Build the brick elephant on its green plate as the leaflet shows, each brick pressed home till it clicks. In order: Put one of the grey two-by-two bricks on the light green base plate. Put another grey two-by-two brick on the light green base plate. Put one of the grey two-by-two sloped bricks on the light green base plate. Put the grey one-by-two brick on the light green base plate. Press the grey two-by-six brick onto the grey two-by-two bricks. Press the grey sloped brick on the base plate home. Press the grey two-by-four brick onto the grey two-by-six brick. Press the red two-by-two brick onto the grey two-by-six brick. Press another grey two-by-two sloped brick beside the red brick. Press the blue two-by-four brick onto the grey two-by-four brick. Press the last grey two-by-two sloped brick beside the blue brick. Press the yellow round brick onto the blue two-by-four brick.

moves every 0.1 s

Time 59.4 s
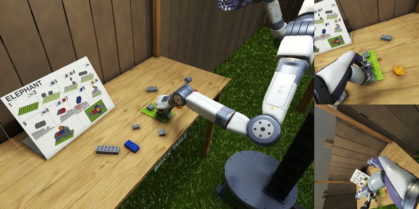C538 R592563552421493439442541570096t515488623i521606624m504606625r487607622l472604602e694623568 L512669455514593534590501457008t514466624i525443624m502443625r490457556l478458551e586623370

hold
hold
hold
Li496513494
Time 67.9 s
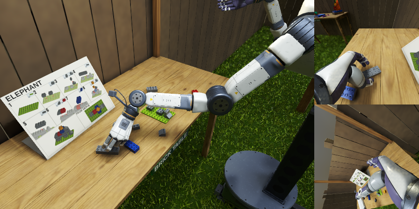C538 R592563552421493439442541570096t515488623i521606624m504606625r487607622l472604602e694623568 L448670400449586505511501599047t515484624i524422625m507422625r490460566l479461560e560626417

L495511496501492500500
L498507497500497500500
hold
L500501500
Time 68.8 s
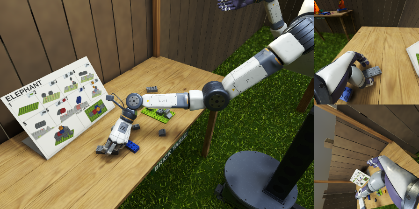C538 R592563552421493439442541570096t515488623i521606624m504606625r487607622l472604602e694623568 L447674399448586503507501600046t515484624i524422625m507423625r490460566l479461560e556623419

L500516500
L500511500t500495500i500505500m500505500
L500506500t500495500i500505500m500505500
Lt500496500i500505500m500505500
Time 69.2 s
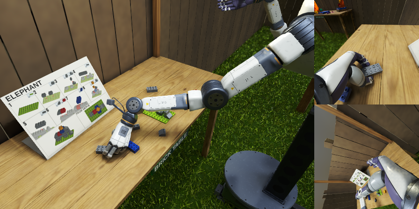C538 R592563552421493439442541570096t515488623i521606624m504606625r487607622l472604602e694623568 L447679399448586503507501600033t515477625i524430625m506430625r490460566l479461560e555621419

Lt500496500i500505500m500505500
Lt500495500i500505500m500505500
L500499500t500499500i500501500m500501500
L501490502500501500500t501486496i499506498m499506497r500500498l500499499
L504479506500502500500t502473491i498512496m499511495r500500497l500500497
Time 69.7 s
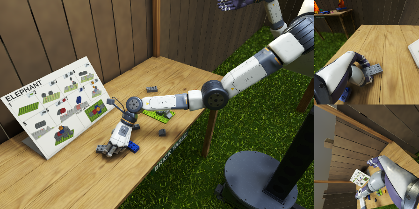C538 R592563552421493439442541570096t515488623i521606624m504606625r487607622l472604602e694623568 L447677399448586503507501600028t515476625i524433625m506433625r490460566l479461560e556622419

L513473516500505500500t504466487i498516495m499516493l501500497
L522472527500508500500r500500497l501500497
L530479537500509500500i498517494m500517493r500500497l501499497
L533486542500510500500r500500497
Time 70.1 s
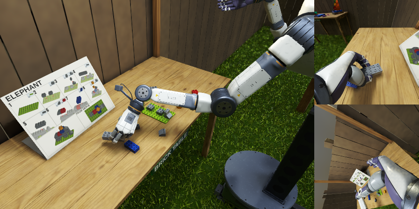C538 R592563552421493439442541570096t515488623i521606624m504606625r487607622l472604602e694623568 L455666409449585508517501599026t515473624i524433625m506433625r490460562l479461556e567632419

L534491544500510500500t503468487r500500497l500500498
L534492544500510500500i498517495r500500497l500500498e529517505
L534493545500510500500e528515505
L534493545500510500500e526513506
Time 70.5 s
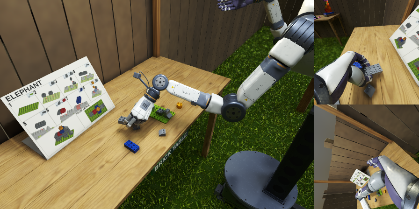C538 R592563552421493439442541570096t515488623i521606624m504606625r487607622l472604602e694623568 L470662428450586515531501595026t515474624i524433625m507433625r490460558l479460553e580640422

L534493545500510500500r500499498l500499499
L534492545500510500500e520509501
L534493544500510500500e516507494
L533495543500510500500r499499499l500499499e514505496
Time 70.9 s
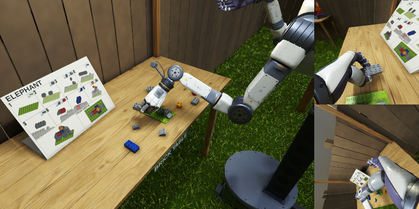C538 R592563552421493439442541570096t515488623i521606624m504606625r487607622l472604602e694623568 L485659448453585522544501590026t515474624i525433625m507433625r491459557l479459552e589645423

L533500542500510499500e510503493
L530506540500509499500e510503494
L520517527500507500500t504467487r500498499e511504496
L511526515501505500500e508503492
